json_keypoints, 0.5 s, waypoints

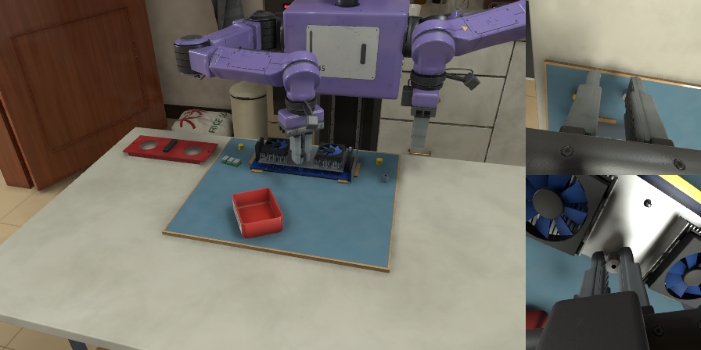R 469 -37 51, 0 0 -100, -63 77 0, 15. L 439 223 115, 0 0 -100, 100 0 0, 27. Base. Camera 1385 177 610, -79 -27 -54, -29 95 -5
{"right": {"points": [468.5, -36.5, 171.3, 479.6, -50.3, 51.4, 457.7, -23.5, 51.3]}, "left": {"points": [438.5, 223.0, 235.0, 462.2, 222.9, 115.1, 415.4, 222.9, 115.0]}, "base": [0.0, 0.0, 0.000]}

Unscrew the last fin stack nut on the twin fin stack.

{"right": {"points": [467.6, -36.5, 171.2, 477.8, -37.4, 51.2, 457.8, -36.5, 51.2]}, "left": {"points": [438.3, 223.1, 235.4, 461.9, 223.1, 115.4, 415.0, 223.0, 115.3]}, "base": [-0.1, 0.0, 0.000]}
